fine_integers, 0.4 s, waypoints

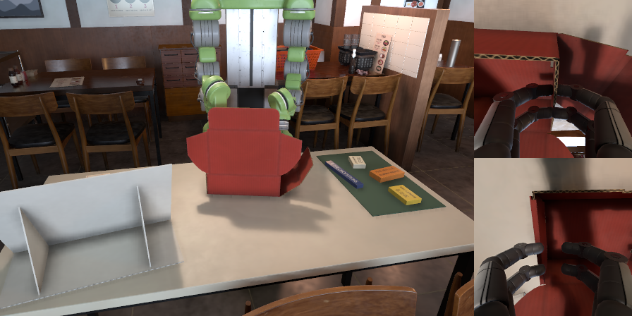R 562 -115 85, 9 -1 -100, 3 100 -1, 24, tips 19 -20 131, 18 20 130, -18 20 131, -18 -20 130. L 565 107 48, 42 -1 -91, 2 100 0, 0, tips 19 8 130, 18 -6 130, -18 -6 128, -18 5 127. Base. Camera 1633 5 622, -90 -4 -44, -4 100 -1
56158,-11545,8455,385,30513,-158,2368,1853,-1991,13059,1842,1976,13021,-1842,1960,13061,-1842,-1956,13040,56467,10659,4758,208,27064,-40,0,1893,812,12975,1842,-594,12977,-1842,-583,12773,-1842,512,12730,0,0,0

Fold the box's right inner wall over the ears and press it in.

56019,-11460,6187,382,30522,-141,2377,1852,-1957,13019,1842,1950,12949,-1842,1986,13073,-1842,-1982,13052,56443,10692,3531,192,27270,-34,0,1808,-88,12393,1842,795,12152,-1842,707,12161,-1842,-729,12160,4,3,1
